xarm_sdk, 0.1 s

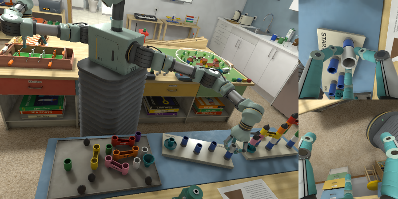R 164 -589 247, 0 0 -100, 0 100 0, 142, tips 0 -82 147, 71 41 147, -71 41 147. L 37 806 97, 0 1 -100, 42 91 1, 26, tips 0 23 145, 19 -9 145, -17 -9 144. Base. Camera 906 669 777, -76 -33 -55, -50 85 17
right.set_servo_cartesian([164.1, -588.8, 247.3, 180.0, -0.1, -180.0])
right.set_gripper_position(850)
right.move_thumb(0.0, -81.8, 146.7)
right.move_index(70.7, 40.8, 146.7)
right.move_middle(-70.7, 40.8, 146.7)
left.set_servo_cartesian([37.1, 805.8, 96.5, 179.6, -0.3, 155.4])
left.set_gripper_position(157)
left.move_thumb(0.0, 22.5, 145.5)
left.move_index(18.8, -9.3, 145.1)
left.move_middle(-17.4, -9.5, 144.2)
base.move(0.0, 0.0, 0.0)

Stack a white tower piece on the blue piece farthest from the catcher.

right.set_servo_cartesian([164.2, -586.5, 248.9, 180.1, -0.1, -180.0])
left.set_servo_cartesian([37.2, 805.8, 93.0, 179.9, -0.1, 155.4])
left.set_gripper_position(178)
left.move_thumb(0.0, 25.0, 145.5)
left.move_index(20.3, -10.4, 144.6)
left.move_middle(-20.0, -11.0, 144.2)
base.move(0.0, 0.1, 0.0)
